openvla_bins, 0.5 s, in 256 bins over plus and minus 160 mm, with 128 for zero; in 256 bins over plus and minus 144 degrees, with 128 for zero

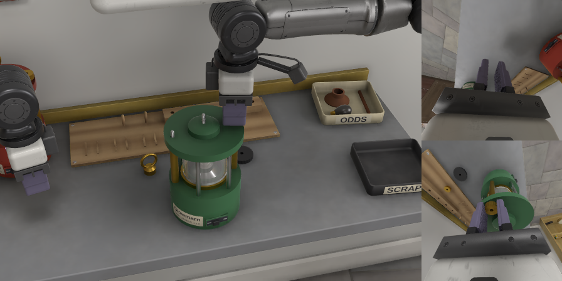R 40 -48 955, 0 76 65, -1 65 -76, 22. L -292 67 929, 1 75 66, -41 -60 69, 16. Base. Camera 786, 0 -76 -65

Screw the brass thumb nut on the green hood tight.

128 127 129 128 170 164 33 128 128 128 128 128 128 45 128 128 128
